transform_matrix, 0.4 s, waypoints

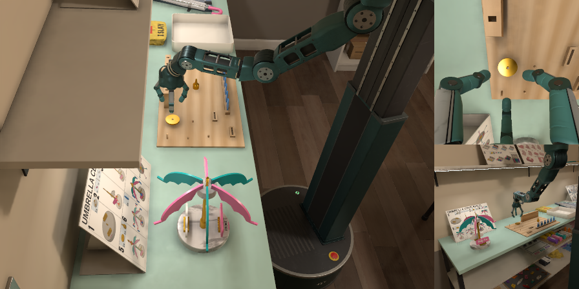R 572 -295 113, 0 0 -100, -70 71 0, 65, tips 0 -41 153, 35 20 152, -35 20 152. Base. Camera 881 903 1183, -27 -64 -72, -94 32 7
matrix: -0.710 -0.704 -0.001 0.572 -0.704 0.710 0.003 -0.295 -0.002 0.003 -1.000 0.113; gripper: 0.065; thumb: 0.000 -0.041 0.153; index: 0.035 0.020 0.152; middle: -0.035 0.020 0.152
base: 0.000 0.000 0.000

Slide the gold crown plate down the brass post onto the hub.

matrix: -0.710 -0.704 0.000 0.570 -0.704 0.710 0.003 -0.295 -0.002 0.002 -1.000 0.062; gripper: 0.064; middle: -0.034 0.020 0.152
